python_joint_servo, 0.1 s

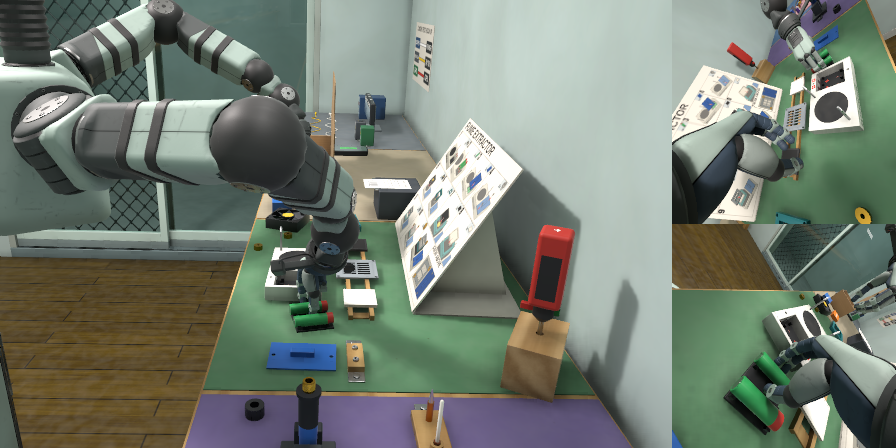R joints 118 65 36 116 26 -15 -115, 403 -231 18, 1 0 -100, 28 96 0, 25, tips 12 20 104, 20 59 105, 5 57 105, -8 34 56. L joints 120 18 44 89 12 -28 -79, 527 11 126, 0 0 -100, -20 98 0, 20, tips 12 -23 105, 20 -55 106, 5 -56 105, -9 -34 56. Torso joints 714. Base. Camera -9 -966 495, 49 79 -36, 85 -52 3
right.servo_j([2.053, 1.139, 0.635, 2.026, 0.461, -0.267, -2.005])
right.gripper.move(0.025)
right.move_thumb(0.012, 0.020, 0.104)
right.move_index(0.020, 0.059, 0.105)
right.move_middle(0.005, 0.057, 0.105)
right.move_ring(-0.008, 0.034, 0.056)
left.servo_j([2.092, 0.307, 0.772, 1.556, 0.213, -0.488, -1.375])
left.gripper.move(0.020)
left.move_thumb(0.012, -0.023, 0.105)
left.move_index(0.020, -0.055, 0.106)
left.move_middle(0.005, -0.056, 0.105)
left.move_ring(-0.009, -0.034, 0.056)
torso.move(0.714)
base.move(0.000, 0.000, 0.000)

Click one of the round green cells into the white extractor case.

right.servo_j([2.052, 1.134, 0.636, 2.026, 0.462, -0.265, -2.002])
right.gripper.move(0.016)
right.move_thumb(0.012, 0.025, 0.104)
right.move_index(0.020, 0.054, 0.105)
right.move_middle(0.005, 0.053, 0.106)
right.move_ring(-0.008, 0.034, 0.055)
left.move_thumb(0.012, -0.023, 0.104)
left.move_index(0.020, -0.056, 0.105)
